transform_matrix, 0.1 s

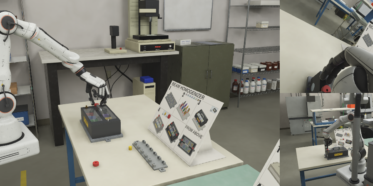R 586 54 116, 0 0 -100, 81 -58 0, 29, tips 19 40 177, 34 90 178, 9 91 178, -14 57 94, -31 56 84. Camera -135 -1315 625, 58 76 -29, 80 -60 0
matrix: 0.581 0.814 0.004 0.586 0.814 -0.581 0.000 0.054 0.002 0.003 -1.000 0.116; gripper: 0.029; thumb: 0.019 0.040 0.177; index: 0.034 0.090 0.178; middle: 0.009 0.091 0.178; ring: -0.014 0.057 0.094; little: -0.031 0.056 0.084

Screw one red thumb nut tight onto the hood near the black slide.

matrix: 0.583 0.813 0.006 0.579 0.813 -0.583 -0.001 0.065 0.003 0.005 -1.000 0.115; gripper: 0.026; thumb: 0.023 0.044 0.176; ring: -0.014 0.058 0.093; little: -0.030 0.056 0.083
